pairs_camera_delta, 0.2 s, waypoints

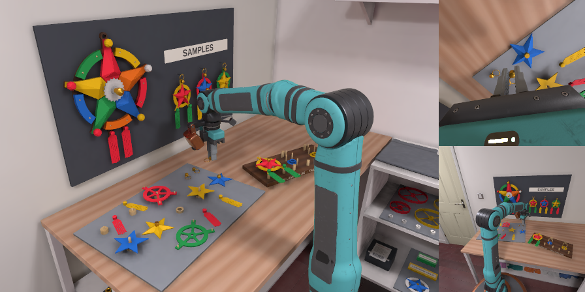R -28 39 1308, 1 90 44, 53 37 -76, 13. Camera 708, -1 -90 -44

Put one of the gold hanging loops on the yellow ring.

position x=+20 y=-3 z=+6 rotation rx=+0.0 ry=+9.9 rz=+4.8 grip=-13
